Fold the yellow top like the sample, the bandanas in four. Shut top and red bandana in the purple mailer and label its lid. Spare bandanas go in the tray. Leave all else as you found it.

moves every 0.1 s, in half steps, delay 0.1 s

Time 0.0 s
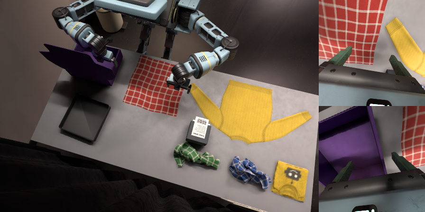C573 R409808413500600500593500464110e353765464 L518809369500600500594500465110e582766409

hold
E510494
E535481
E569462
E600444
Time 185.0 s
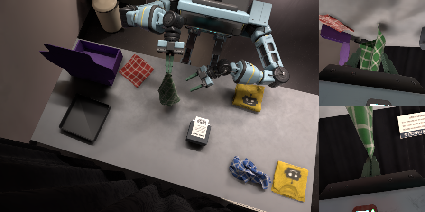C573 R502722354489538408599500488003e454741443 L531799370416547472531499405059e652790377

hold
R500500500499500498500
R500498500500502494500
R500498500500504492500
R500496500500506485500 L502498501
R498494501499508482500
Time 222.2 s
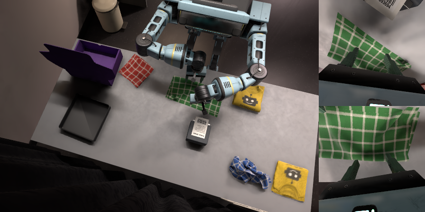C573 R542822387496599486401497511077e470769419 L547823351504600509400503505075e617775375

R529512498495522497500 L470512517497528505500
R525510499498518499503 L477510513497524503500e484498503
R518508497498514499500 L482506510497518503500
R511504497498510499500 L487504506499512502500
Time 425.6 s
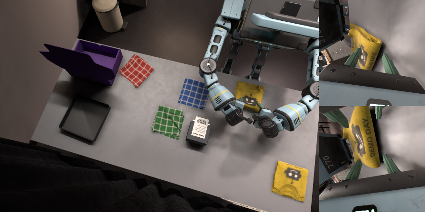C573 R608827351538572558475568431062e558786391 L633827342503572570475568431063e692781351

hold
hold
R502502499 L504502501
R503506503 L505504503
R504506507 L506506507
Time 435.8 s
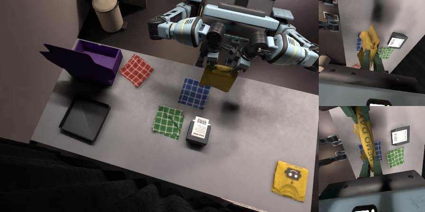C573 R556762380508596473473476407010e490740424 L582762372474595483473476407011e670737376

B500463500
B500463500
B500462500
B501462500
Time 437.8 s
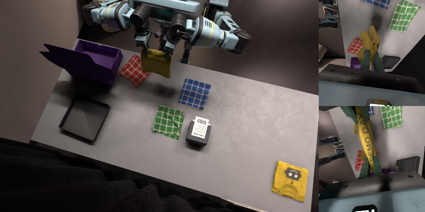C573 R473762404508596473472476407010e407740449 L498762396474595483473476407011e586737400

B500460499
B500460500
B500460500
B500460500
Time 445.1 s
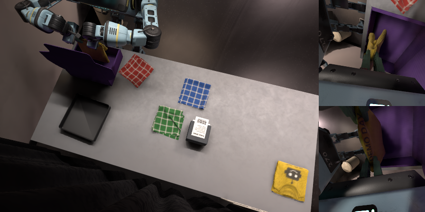C573 R374788442522596520473525407010e302759473 L399788435487595529473525407011e481755421

R506510527511500496500e493504504 L508510527511500496500
R506506521508500498500 L506506519508500498500
R504502511
L501500504
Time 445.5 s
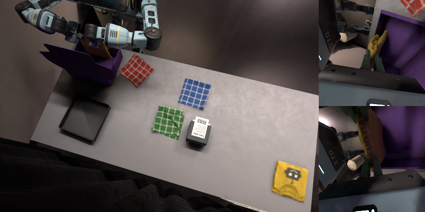C573 R376790448524593527474533409010e300761473 L401791440489592537474533409011e482757421

L500500500502500499500
hold
hold
hold
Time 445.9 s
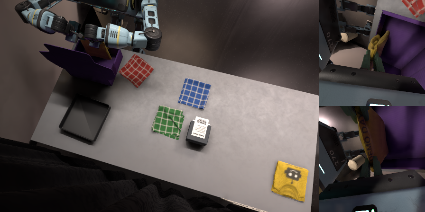C573 R376791448524593528474534410010e300761473 L401791441489592538474534410011e482757421

hold
hold
L500500500502500499500
hold
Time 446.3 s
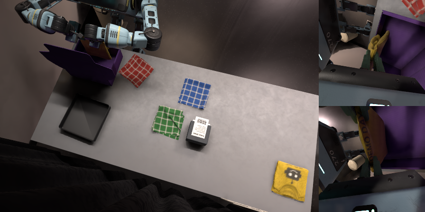C573 R376791448524593528474534410010e300761473 L401791441489592538474534410011e482757421

hold
hold
hold
hold
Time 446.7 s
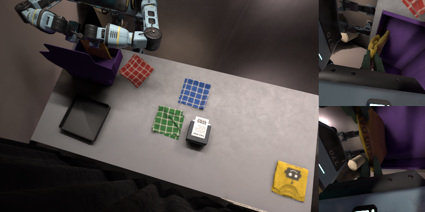C573 R376791448524593528474534410010e300761473 L401791441489592538474534410011e482757420

hold
hold
hold
hold
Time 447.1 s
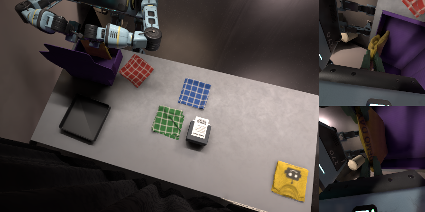C573 R376791448524593528474534410010e300761473 L401791441489592538474534410011e482757420

hold
hold
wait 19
R499506496502500501500 L499504498
R498512492 L498510494
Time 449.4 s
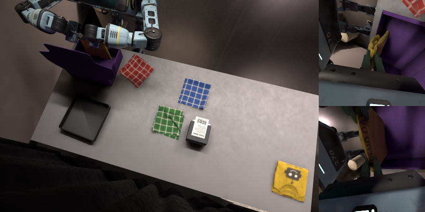C573 R376791448524593528474534410010e300761473 L401791441489592538474534410011e482757420

R496516487 L496516487e496502499
R494518481 L494518481
R492518473498500501500 L491518471500498500500
R489518464496498501500 L489518464496498499500
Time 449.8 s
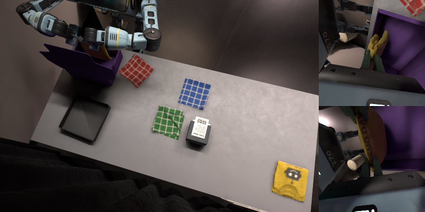C573 R374794445524593528474534410010e301763472 L400794437489592538474534410011e481758420

R487518458494500502500 L488518460494500500500
R487518458494500502500 L487518458494500502500
R490518459490500501500 L490520459492500502500
R491522463486500502500 L491522463487500504500
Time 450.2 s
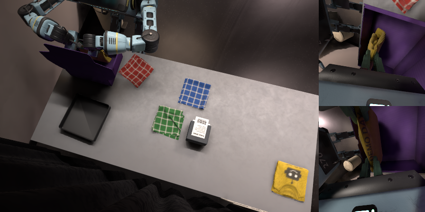C573 R372798436523594524474530408010e302765471 L397798428488593534474530408011e479761419

R489528466483500505500 L489526466483500505500e504498501
R490532467479500506500 L490532467481500506500
R493534469479500506500 L490534467479500506500
R491534469479500506500 L491536469479500506500
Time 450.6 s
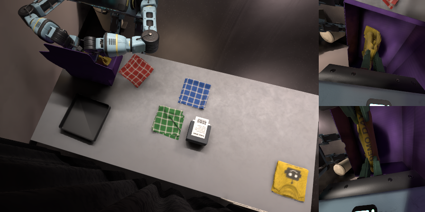C573 R370804428519598511473516405010e302766471 L395804421485596522473517405011e479761419

R491536471478500505500 L492536473477500507500
R492536475476500505500 L492538475477498507500
R493538477477500507500 L493538477479498506500
R495540478479500506500 L493538477479500506500
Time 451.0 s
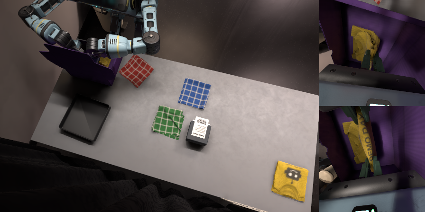C573 R368812422514599495473500404010e300769472 L393813415480598506473500404011e480764419

R495542478478500505500 L494542479479500506500
R494542481478500505500 L494542481479500506500e513508500
R496542487481500506500e493510504 L495542485479500506500
R496540489483500505500 L496540489481500506500
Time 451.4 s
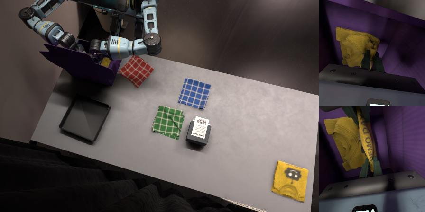C573 R367822418510598481473484405009e298773473 L392822411476597491473485405010e482767419

R499534490484500503500 L499536490485500505500
R498532494486500502500 L500532492489500504500
R499524496490500503500 L499524496490500503500
R499518498494500502500 L499518498492500502500
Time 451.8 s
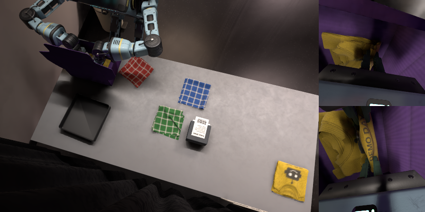C573 R366829416508595470473473407009e297776473 L392829409473595482473474407010e483770418

hold
L501508498
R500506500
hold
hold
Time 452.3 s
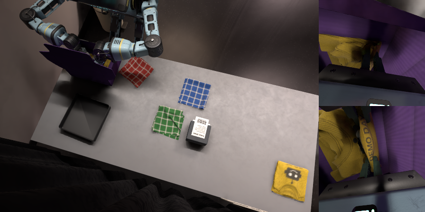C573 R366830416507595468473471408009e297777474 L392830409472594479474472408010e483771418

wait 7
R499500496499500502500 L501500496498498499500
R496494493495500504500 L500494492494498500500
R495490489490500503500 L498492488488500502500
R495488485489500504500 L497490484486500502500
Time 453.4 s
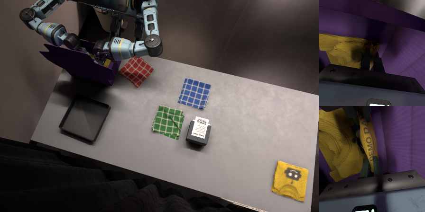C573 R366829415506594466474468409009e297776474 L392829408472593476474469408010e483770418

R495490483485500505500 L496492480484500503500
R494496481485500505500 L494496481484500503500
R495500483487500504500 L495500483485500505500
R496500487489500504500 L495500485489500504500
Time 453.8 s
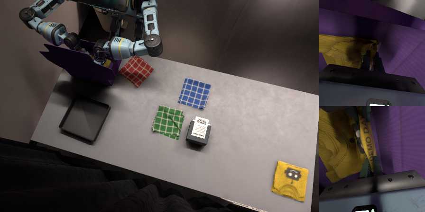C573 R365827411503590457475459412009e296776474 L391828404470589467475459412010e483770419

R498500492
R499500496496500501500 L499500496496500501500
hold
L500500500
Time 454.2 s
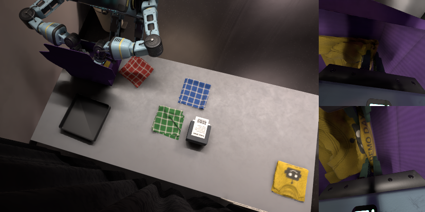C573 R364827410502588453475455414009e296776474 L390828403469587463475455414010e483770419

hold
R501500504 L501500502
R502500508500500500500 L502500506
R502502512502500499500 L504500513502500499500
R503502518504500499500 L506502519e502492501
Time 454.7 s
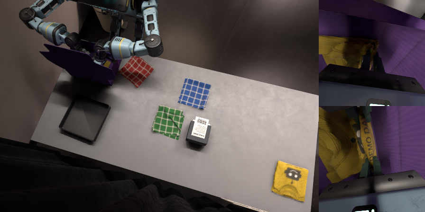C573 R365827411502588453475455414009e296776474 L390828404468587463475455414010e483770419

R507502523506500498500 L507502523504500499500
R508502525506500498500 L508502525506500498500
R508504525508500498500 L508502525508500498500
R506502525510500497500 L506502525510500497500
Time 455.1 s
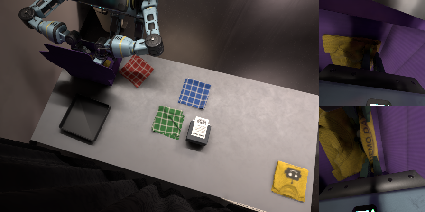C573 R366828416504590457475459412009e296776475 L392828409469589467475459412010e484769419

R506502525510500499500 L506502525510500497500
R508502525512500498500 L508502525510500497500
R506500519510500497500 L506500519510500497500
R504500513508500498500 L504500513508500498500
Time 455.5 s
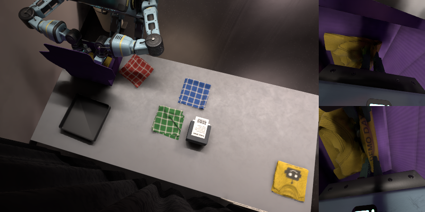C573 R368828421505593464474466409009e296776475 L393828414471592473474466410010e485769419

R503502510 L502502508
R501502504 L501502504
hold
hold
R500500500500500500506 L500500500500500500505
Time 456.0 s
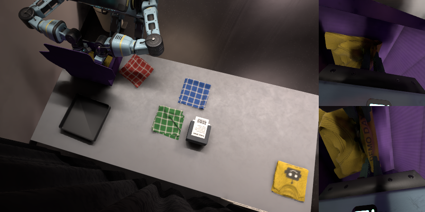C573 R368828423506594466474469409009e295776475 L394828415472593476474468409010e485769419

R499500498
R499500496500500500510 L499500498500500500510
R498498494498500501508 L498498494500500500507
R498496492496500501512 L497496490498502501510
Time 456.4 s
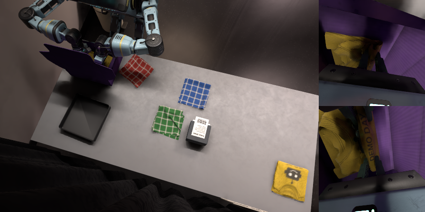C573 R368828422506594466474469409019e295776475 L394828415472593476474468409021e485769419

R496492489 L496494489
R496490487496500501521 L498492486497500503520
R495486483494500502500e500486500 L495486485495500504500
R495482483492498502506 L495482483492500502506
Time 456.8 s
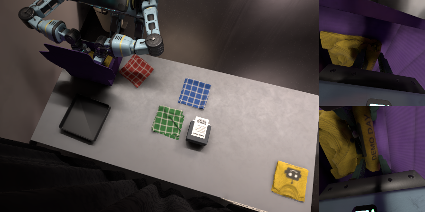C573 R367827420505593464474466410043e296775475 L393827413471592474474466409044e485769419

R495482485492500502500 L495482483492500502500e501484502
R498484486494500500500 L496484487494500502500
R500492492 L498490492
hold
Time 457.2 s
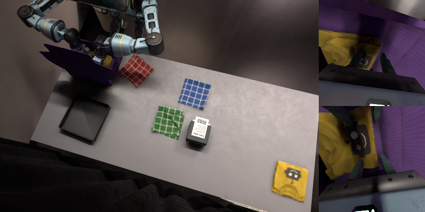C573 R366823417505591459475461411049e296772475 L392823409469590470474462411050e485766419

hold
hold
hold
R501488504504500501500 L502490506504500499500
R502474508508500500497 L504476511508500498496
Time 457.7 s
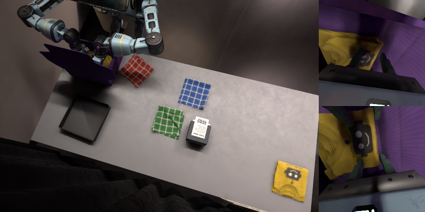C573 R366823416505591459475461411049e296773475 L392823409469590470474461411050e485766419

R505460515511500496500 L507460517511500496500
R506452521515502495496 L509452522515500493497
R510450526517506495500 L508450525517502493500
R512456532517508495500 L508454525517508493500
